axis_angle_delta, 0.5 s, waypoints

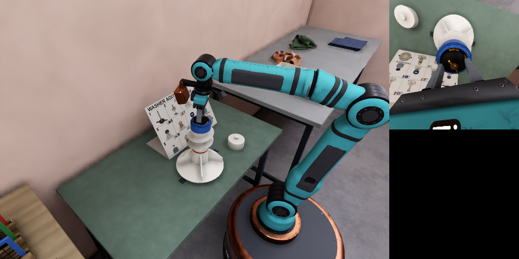R 477 105 318, 5 2 -100, -34 94 0, 50. Base. Camera 28 799 921, 44 -63 -64, -82 -57 0

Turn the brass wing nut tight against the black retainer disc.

position: 4.0 -2.0 0.0; rotation: -0.08 0.18 0.98 15.7
